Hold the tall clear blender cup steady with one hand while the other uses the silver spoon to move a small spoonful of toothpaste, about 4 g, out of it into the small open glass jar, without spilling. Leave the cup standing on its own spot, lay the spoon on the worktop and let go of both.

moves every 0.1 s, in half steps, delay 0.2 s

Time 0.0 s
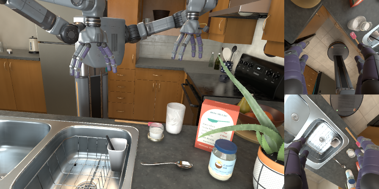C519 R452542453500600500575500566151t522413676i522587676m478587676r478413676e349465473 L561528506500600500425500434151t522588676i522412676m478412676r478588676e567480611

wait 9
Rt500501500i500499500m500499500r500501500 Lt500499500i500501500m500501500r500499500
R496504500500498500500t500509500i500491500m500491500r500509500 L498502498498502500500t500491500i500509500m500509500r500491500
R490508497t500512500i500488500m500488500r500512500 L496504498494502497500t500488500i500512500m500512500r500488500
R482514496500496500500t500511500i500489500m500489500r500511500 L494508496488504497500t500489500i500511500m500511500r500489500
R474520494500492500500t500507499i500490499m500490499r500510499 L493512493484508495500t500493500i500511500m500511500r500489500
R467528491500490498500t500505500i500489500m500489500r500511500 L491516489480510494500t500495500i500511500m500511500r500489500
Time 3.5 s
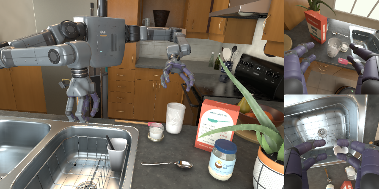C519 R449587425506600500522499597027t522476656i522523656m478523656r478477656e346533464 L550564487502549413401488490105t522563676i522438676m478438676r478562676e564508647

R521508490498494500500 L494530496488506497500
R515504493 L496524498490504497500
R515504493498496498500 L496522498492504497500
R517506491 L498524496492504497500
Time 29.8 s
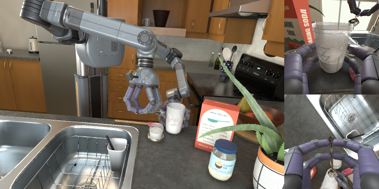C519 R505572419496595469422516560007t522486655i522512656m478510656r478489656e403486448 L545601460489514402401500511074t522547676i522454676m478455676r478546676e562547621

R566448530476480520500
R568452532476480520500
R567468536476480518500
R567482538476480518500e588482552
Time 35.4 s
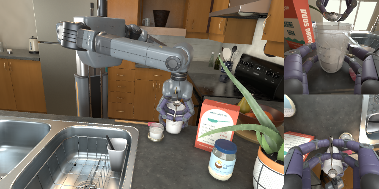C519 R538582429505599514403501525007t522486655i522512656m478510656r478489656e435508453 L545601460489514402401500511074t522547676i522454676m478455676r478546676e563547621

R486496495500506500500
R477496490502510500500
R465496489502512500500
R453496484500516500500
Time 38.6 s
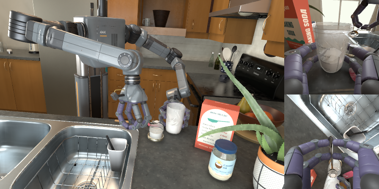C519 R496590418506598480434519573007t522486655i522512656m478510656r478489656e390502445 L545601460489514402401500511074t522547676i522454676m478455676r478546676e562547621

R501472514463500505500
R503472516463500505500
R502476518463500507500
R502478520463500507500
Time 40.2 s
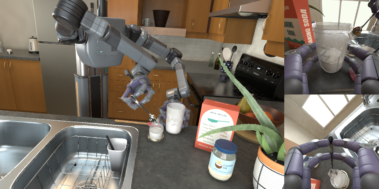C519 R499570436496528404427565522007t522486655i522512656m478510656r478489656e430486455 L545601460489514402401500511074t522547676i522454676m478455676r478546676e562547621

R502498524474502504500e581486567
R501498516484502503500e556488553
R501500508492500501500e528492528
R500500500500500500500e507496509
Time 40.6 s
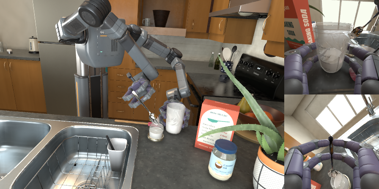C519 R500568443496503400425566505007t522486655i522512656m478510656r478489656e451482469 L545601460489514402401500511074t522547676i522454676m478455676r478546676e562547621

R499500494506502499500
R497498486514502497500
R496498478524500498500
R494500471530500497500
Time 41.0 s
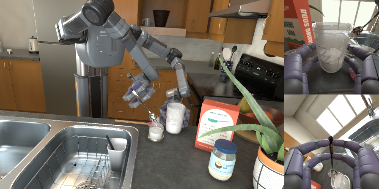C519 R500568443495503400425566506007t522486655i522512656m478510656r478489656e453480472 L545601460489514402401500511074t522547676i522454676m478455676r478546676e562547621

R495502465535500495500
R495504463539500495500
R495506465539500495500
R495508467537498495500e411500458
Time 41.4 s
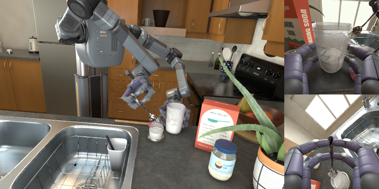C519 R499569436495526404427565521007t522486655i522512656m478510656r478489656e441475465 L545601460489514402401500511074t522547676i522454676m478455676r478546676e562547621

R497510468537498493500
R495514467539500493500
R497516468539500495500
R496518472537500495500
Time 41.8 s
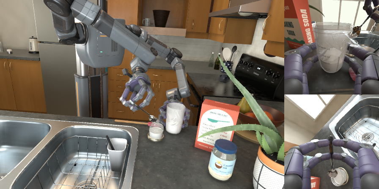C519 R498572429497553415429559539007t522486655i522512656m478510656r478489656e422474456 L545601460489514402401500511074t522547676i522454676m478455676r478546676e563547621

R496518474537500495500
R496520476537500495500
R498524476537500495500
R498526478539498493500
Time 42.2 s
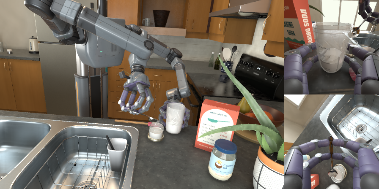C519 R497577424499574433431548554007t522486655i522512656m478510656r478489656e407477451 L545601460489514402401500511074t522547676i522454676m478455676r478546676e563547621

R498526480539500493500
R495528484537500495500
R497528486537500495500
R499530488535500495500
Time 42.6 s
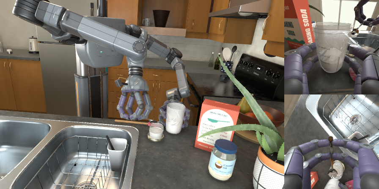C519 R497583420502590457433533566007t522486655i522512656m478510656r478489656e397485448 L545601460489514402401500511074t522547676i522454676m478455676r478546676e563547621

R501528492533500495500
R499522494525500494500
R498512496516500495500
R498506500
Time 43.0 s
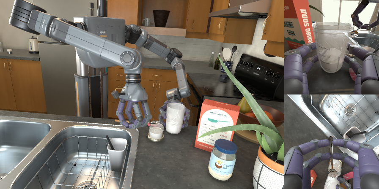C519 R497590418505598481434517573007t522486655i522512656m478510656r478489656e393493446 L545601460489514402401500511074t522547676i522454676m478455676r478546676e563547621

hold
hold
hold
hold
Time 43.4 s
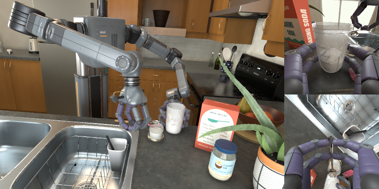C519 R497591418507599486434515574007t522486655i522512656m478510656r478489656e392495445 L545601460489514402401500511074t522547676i522454676m478455676r478546676e563547621

hold
hold
hold
R502500496502502500500 Lt500488498i500518497m500518497r500482497
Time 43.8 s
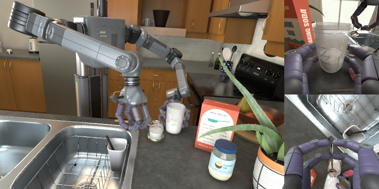C519 R496591418507599486434515574007t522486655i522512656m478510656r478489656e392495445 L545601460489514402401500511074t522547676i522454676m478455676r478546676e563547621

R503500492502508500500 Lt500495499i500508499m500508499r500492499
R505502486504516498500 Lt500501500i500499500m500499500r500501500
R508502481506522499500 Lt500502500i500498500m500498500r500502500
R510502475506528499500e520500500 Lt500503500i500497500m500497500r500503500
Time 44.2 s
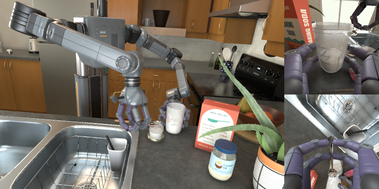C519 R497591417506599487436514576007t522486655i522512656m478510656r478489656e393495445 L545601460489514402401500511074t522547676i522453676m478454676r478546676e563547621

R514504473506530497500e524500500 Lt500503500i500496500m500496500r500503500
R518510473506532497500 Lt500509500i500490500m500489500r500510500
R520518472506534497500 Lt500513500i500486500m500485500r500514500
R525526468506534497500 Li500489500
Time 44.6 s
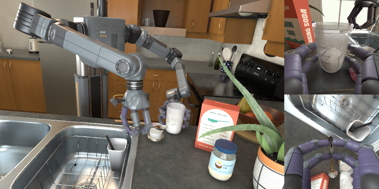C519 R499592412505599491453511587007t522486655i522512656m478510656r478489656e397496445 L545601460489514402401500511081t522551676i522450676m478451676r478549676e562547621

R529534466508532497500
R533540467506532497500 Lm500498500
R537542467506532497500
R537540469506530497500 L500500504
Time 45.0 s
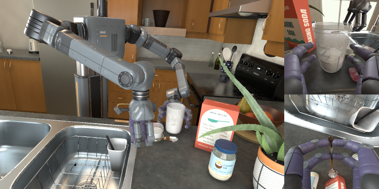C519 R505599404505600496480505598007t522486655i522512656m478510656r478489656e406501445 L545601460489514402401500511107t522563676i522437676m478437676r478563676e562547621

R534540473504526496500 L499498508
R526536480502518496500 L501496516
R517534487500512498500 L504494526
R509528493500508498500 L505492537
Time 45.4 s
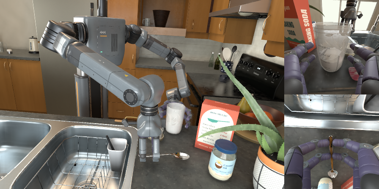C519 R513608398506600500502500600007t522486655i522512656m478510656r478489656e419510447 L545601461489514402401500511107t522564676i522437676m478436676r478563676e562547622

R504522498 L502490544
R500516498 L504486549
R500512500 L506482551
R498508500 L505478555
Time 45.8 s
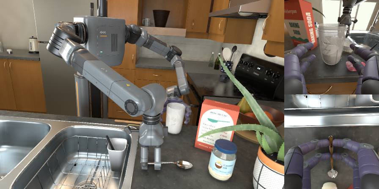C519 R515614397507600500507499600007t522486655i522512656m478510656r478489656e424515449 L546599468489515402401500511107t522564676i522437676m478436676r478563676e563544629

R498506500t500503498i500495497m500497499r500504498 L505476557
L506476553
L504478545
L503484530
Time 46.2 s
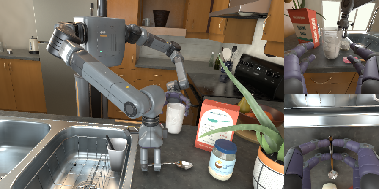C519 R515615397508600500506500600007t522486656i522512656m478511656r478489656e424516449 L548594482489515402401500511107t522564676i522437676m478436676r478563676e562536640

L502490518
L501496508
hold
L500500500
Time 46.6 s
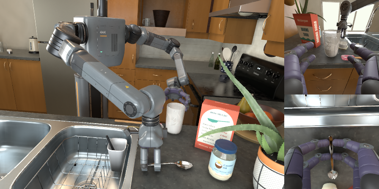C519 R515615397508600500506500600007t522486656i522512656m478511656r478489656e424516449 L548591488489514402401500511108t522564676i522437676m478436676r478563676e561531646

hold
Ri500496498m500498499r500503499
Rt500501500i500499500m500499500r500501500
Rt500499500i500501500m500501500r500499500
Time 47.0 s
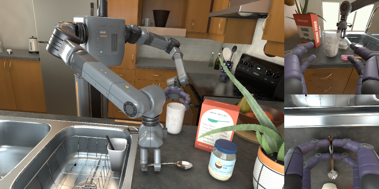C519 R515615397508600500506500600007t522486656i522512656m478511656r478489656e424516449 L548591488489514402401500511108t522564676i522437676m478436676r478563676e561530647

Rt500497500i500502500m500502500r500498500
R500504500500500502500t500496500i500504500m500504500r500496500
Rt500495500i500505500m500505500r500495500
Rt500488502i500513500m500513500r500488500
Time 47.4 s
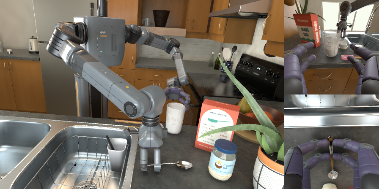C519 R515616397508600500506500600010t522484656i522513656m478512656r478487656e424516449 L548591488489514402401500511108t522564676i522437676m478436676r478563676e561530647

Rt500488502i500513500m500511500r500490500
Rt500489502i500512500m500507500
Ri500503500r500498500
Ri500499500
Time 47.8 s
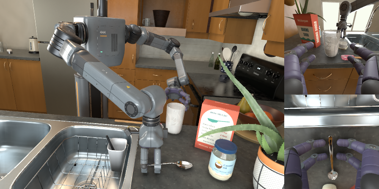C519 R515616397507600500507500600028t522476655i522523655m478522656r478478656e424516449 L548591488489514402401500511108t522564676i522437676m478436676r478563676e561530647

Rt500493500
R500500500t500504500i500498500
R500496500t500507500m500497499r500503499
R500488500t500509499i500496499m500494498r500506498
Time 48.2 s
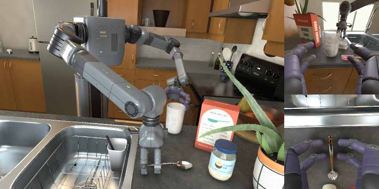C519 R515616397507600500507500600038t522468655i522526655m478524656r478476656e424516449 L548591488489514402401500511108t522564676i522437676m478436676r478563676e561530647

R500478500t500506498i500495498m500493497r500507497
R498468500t500495501i500505501m500507501r500493501
R500456500t500487505i500515509m500518509r500482509
R500446500t500484511i500517512m500519512r500481512
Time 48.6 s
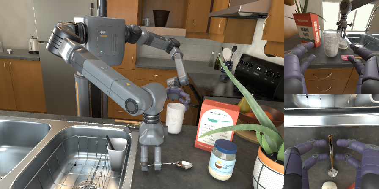C519 R515613397507600500506500600026t522478655i522522654m478519654r478480654e424515449 L548591488489514402401500511108t522564676i522437676m478436676r478563676e561530647

R500440502t500490508
R500434500
R500442500
R500454500
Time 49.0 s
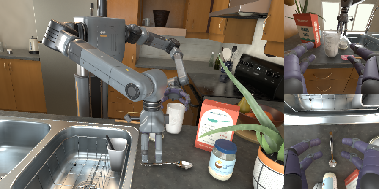C519 R515600397507600499506500600059t522461665i522539666m478539666r478461665e421509448 L548591488489514402401500511108t522564676i522437676m478436676r478563676e561530647

R500468502
R500480500t500499501
hold
R500496500
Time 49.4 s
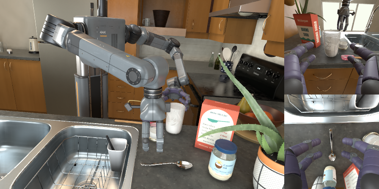C519 R515591397507600500506500600059t522461665i522540666m478539666r478461666e419504447 L548591488489514402401500511108t522564676i522437676m478436676r478563676e561530647

hold
R500500500
hold
hold
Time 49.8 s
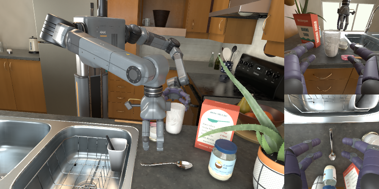C519 R515590397507600500506500600060t522461666i522540666m478539666r478461666e419504447 L548591488489514402401500511108t522564676i522437676m478436676r478563676e561530647

hold
hold
hold
hold
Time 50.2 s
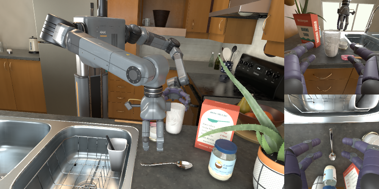C519 R515590397507600500506500600060t522461666i522540666m478539666r478461666e419504447 L548591488489514402401500511108t522564676i522437676m478436676r478563676e561530647

hold
hold
hold
hold
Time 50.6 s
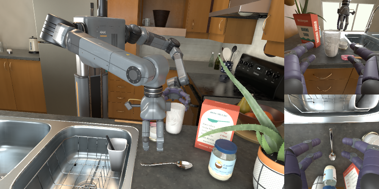C519 R515590397507600500506500600060t522461666i522540666m478539666r478461666e419504447 L548591488489514402401500511108t522564676i522437676m478436676r478563676e561530647

hold
hold
hold
hold
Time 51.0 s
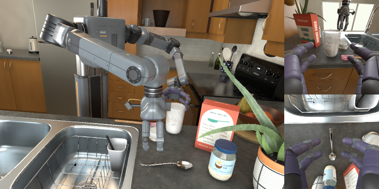C519 R515590397507600500506500600060t522461666i522540666m478539666r478461666e419504447 L548591488489514402401500511108t522564676i522437676m478436676r478563676e561530647

done
